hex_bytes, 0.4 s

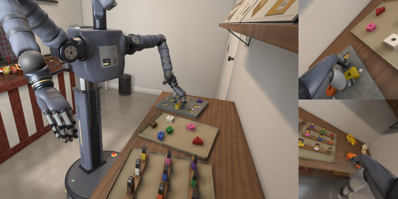R -256 335 526, 0 100 0, 78 0 -62, 96, tips 15 -12 123, 21 106 124, 4 106 125, -13 107 122, -28 104 102. L 242 552 1252, 0 100 0, -86 0 51, 26, tips 16 -25 124, 25 -65 126, 6 -66 125, -10 -43 56, -22 -42 51. Base. Camera 597, 2 39 92, 100 -5 0

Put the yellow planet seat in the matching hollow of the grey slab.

800800800800800800000800800800800800800800800800800800800800800800800803859800800800E31800800800800800800800800800800800800800800800800800800
